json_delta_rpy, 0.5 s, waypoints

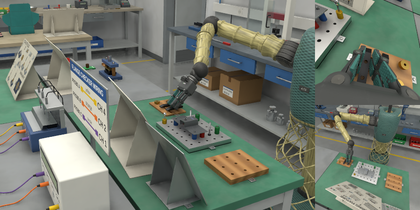R 743 -369 49, 73 4 -68, 4 -100 -2, 21. Camera 1745 1141 753, -48 -80 -37, -86 51 1

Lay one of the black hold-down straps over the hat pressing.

{"arm": {"position": {"x": 2.1, "y": 28.2, "z": 86.6}, "rotation": {"roll": -0.2, "pitch": 0.3, "yaw": -0.4}, "grip": 0.00}}
